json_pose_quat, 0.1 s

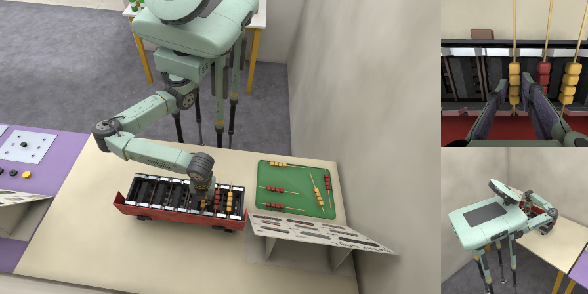R 574 281 133, 0 0 -100, -28 96 0, 26. Base. Camera 864 457 985, -52 -21 -83, -40 92 2
{"arm": {"position": [0.574, 0.281, 0.133], "rotation": [0.001, 0.139, -0.990, -0.002], "gripper": 0.026}, "base": [0.000, 0.000, 0.000]}

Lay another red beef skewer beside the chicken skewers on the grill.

{"arm": {"position": [0.574, 0.282, 0.157], "rotation": [0.001, 0.135, -0.991, -0.002]}}
